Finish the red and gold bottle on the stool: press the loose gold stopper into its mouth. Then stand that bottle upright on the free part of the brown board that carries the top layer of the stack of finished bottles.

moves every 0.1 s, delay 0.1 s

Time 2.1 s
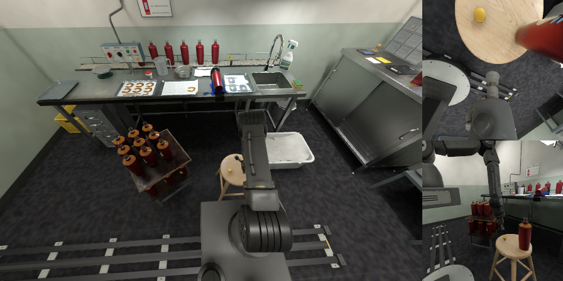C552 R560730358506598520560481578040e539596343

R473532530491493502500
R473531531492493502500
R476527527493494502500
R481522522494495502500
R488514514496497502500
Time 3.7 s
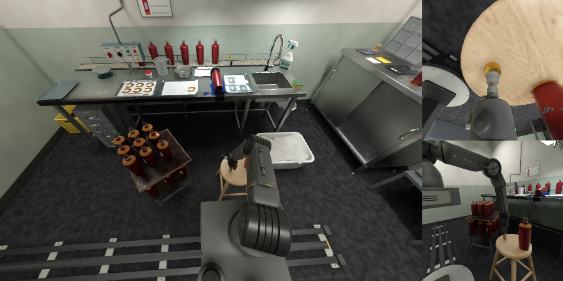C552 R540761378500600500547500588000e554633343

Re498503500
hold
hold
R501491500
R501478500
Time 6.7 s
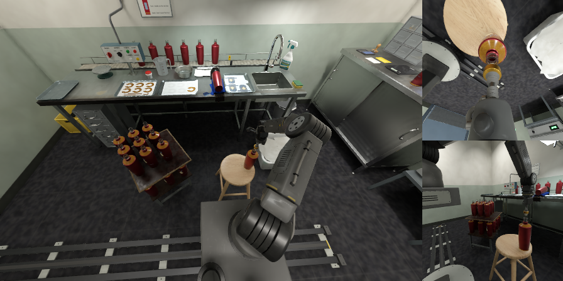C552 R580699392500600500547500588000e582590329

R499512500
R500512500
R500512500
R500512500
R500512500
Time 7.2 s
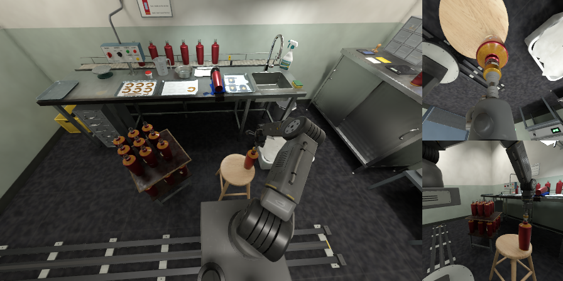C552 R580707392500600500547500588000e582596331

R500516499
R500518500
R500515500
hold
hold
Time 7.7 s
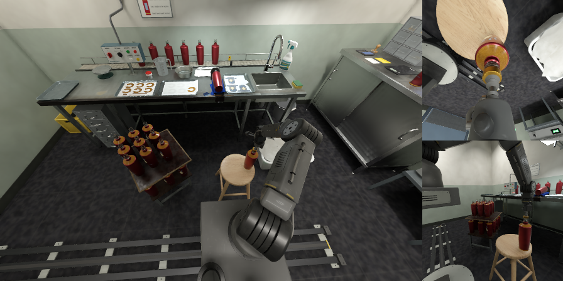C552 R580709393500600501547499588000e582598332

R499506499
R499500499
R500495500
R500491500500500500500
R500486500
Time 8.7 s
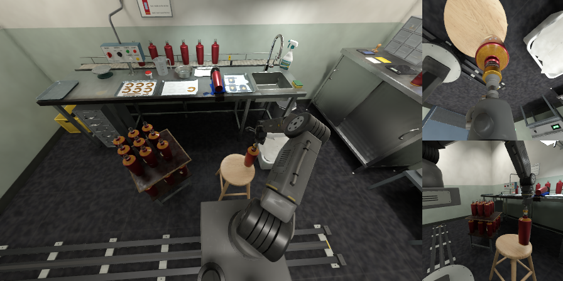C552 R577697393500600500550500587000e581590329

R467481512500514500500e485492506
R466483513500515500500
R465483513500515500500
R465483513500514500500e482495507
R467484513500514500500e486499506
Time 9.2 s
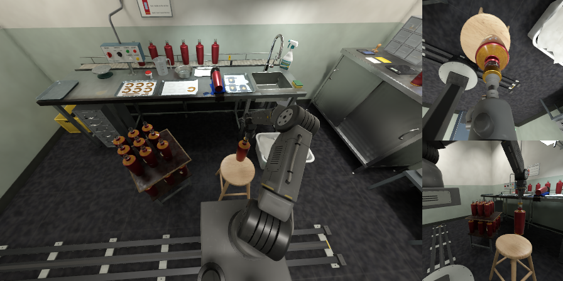C552 R559687400500600500572500570000e571584332

R469485512500514500500
R474487510500511500500
R483490506500507500500
R492495503501504500500
hold
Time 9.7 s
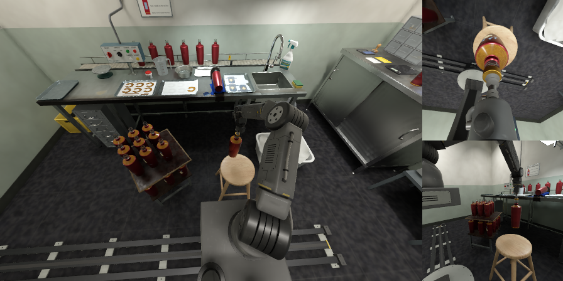C552 R545681405500600500584500554000e564583335

R500498500
hold
hold
hold
B500502500
B500509500
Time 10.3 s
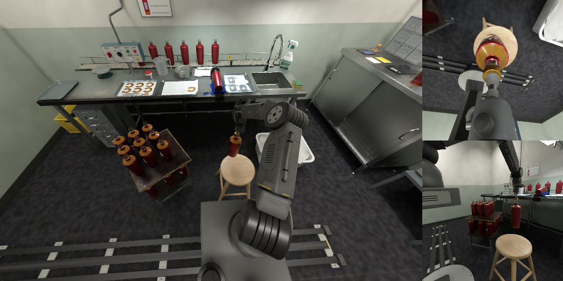C552 R545681405500600500585500553000e563583335

B500519500
B500529500
B500538500
B500546500
B500553499
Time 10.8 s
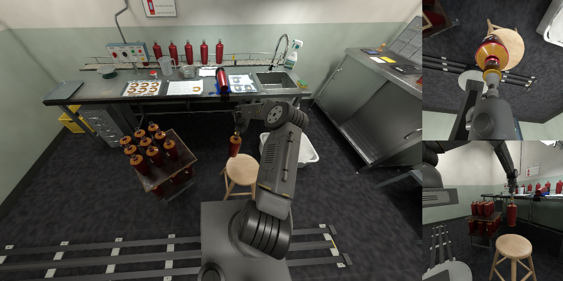C552 R545681405500600500585500553000e563583335

B501558499
B501562500
B499565500
B500567499
B501566499
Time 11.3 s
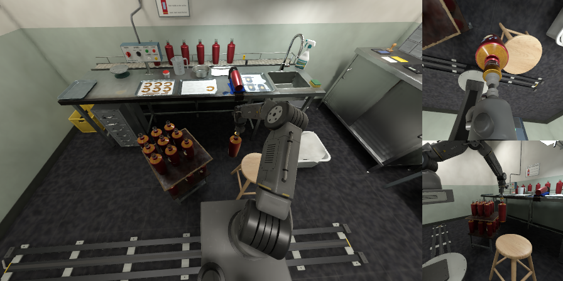C552 R545681405500600500585499553000e567583335

B500565500
B500562500
B500558500
B500552500
B500545499
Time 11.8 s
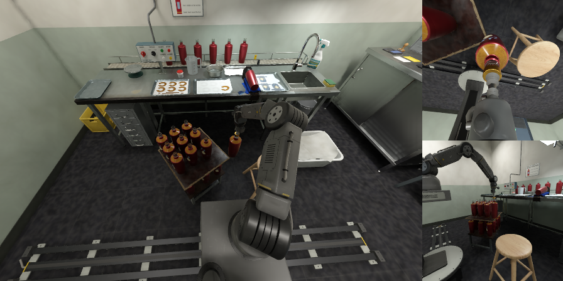C552 R545681405500600500585499553000e563583335

B500538499
B500529500
B500519500
B500509500
hold
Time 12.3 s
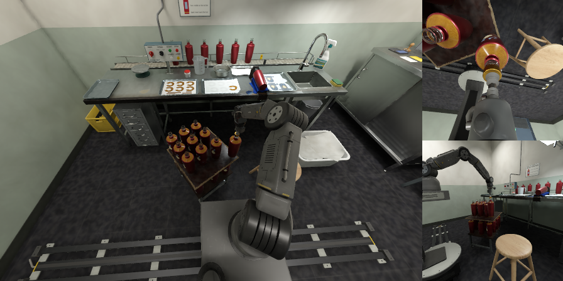C552 R545681405500600500585499553000e563583335

hold
hold
hold
R499499500
R494504501
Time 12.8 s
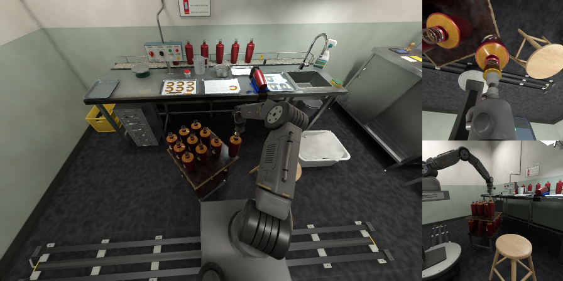C552 R545681405500600500585499553000e563583335

R488510503
R485515504
R486517503
R491516502500500501500
R496513500
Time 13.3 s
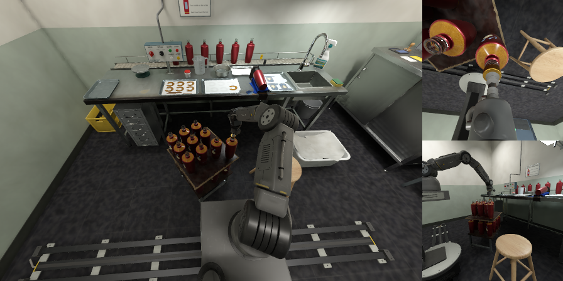C552 R539689407500600500585500553000e560588338

R500509500
R500506500
hold
hold
hold
R501505499500500500530
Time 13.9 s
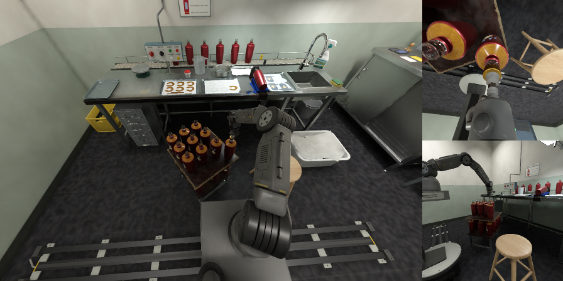C552 R538692407500600500585500553000e559591340

hold
hold
hold
hold
hold
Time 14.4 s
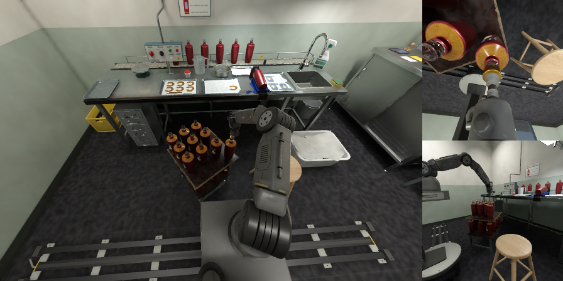C552 R538693407500600500585500553040e559591340

R501500500
R501496499
R500486498501500500500
R500474496503500500500
R500469491508500499500
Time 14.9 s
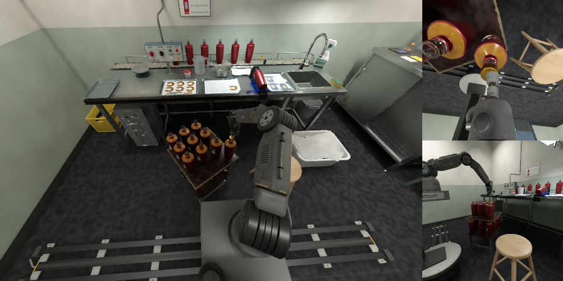C552 R538691406500600501585500553040e560589339

R500473485513500499500
R500477481516500500500
R500479480518500500500
R499479480518500500500
R499479479517500500500
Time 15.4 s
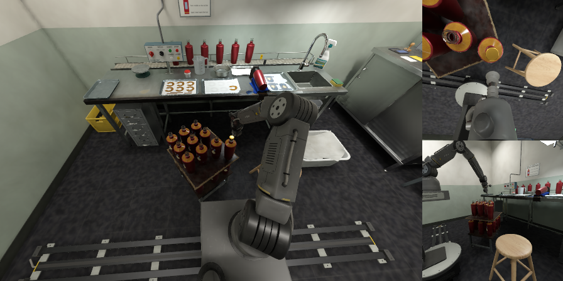C552 R538676398500596527585485551040e558566327

R500481481516500500500
R499485485513500500500
R499488491508500500500
R501493497504500500500
hold
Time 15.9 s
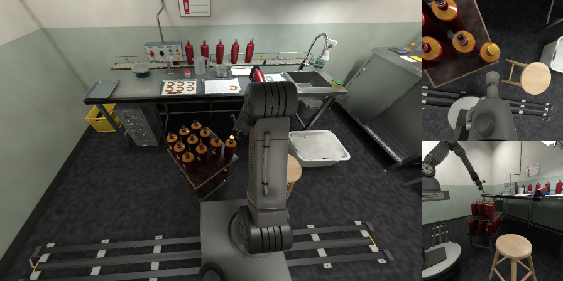C552 R538666389500586551585473546040e533551315

hold
hold
hold
hold
hold
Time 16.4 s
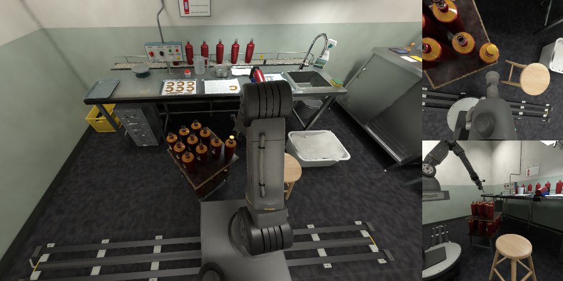C552 R538666389500586552585473546040e531551315

hold
hold
hold
hold
hold
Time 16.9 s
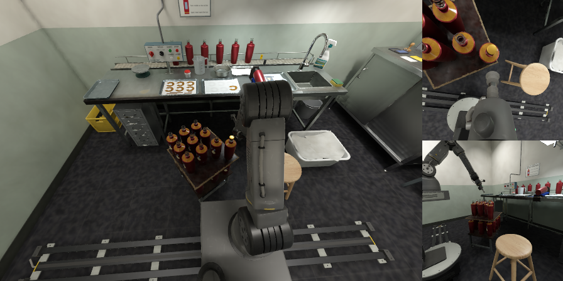C552 R538666389500586552585473546040e531551315

done
